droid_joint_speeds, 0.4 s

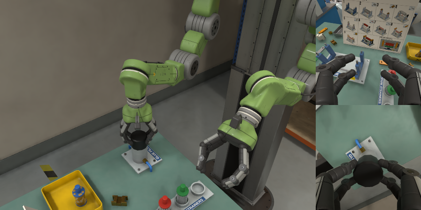R joints -13 4 35 78 109 161 160, 504 -103 968, 0 0 -100, 78 -62 0, 38, tips 18 -28 146, 18 26 146, -18 28 146, -18 -28 146. L joints 1 -46 64 102 17 -76 116, 534 222 1096, 81 8 -57, 10 -99 0, 53, tips 18 35 146, 18 -34 146, -18 -35 147, -18 35 147. Torso joints 802. Base. Camera 957 464 1679, -54 -57 -62, -72 69 0

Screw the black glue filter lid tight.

[0.00, -0.01, 0.02, -0.01, 0.01, -0.02, -0.07, 0.72, 0.000, -0.057, 0.018, -0.003, 0.078, 0.032, -0.003, 0.082, 0.032, -0.003, -0.082, 0.032, 0.00, 0.00, 0.00, 0.00, 0.00, 0.00, 0.00, 0.58, 0.000, 0.000, 0.000, 0.000, 0.000, 0.000, 0.000, 0.000, 0.000, 0.000, 0.000, 0.000, 0.000, 0.000, 0.000, 0.000]
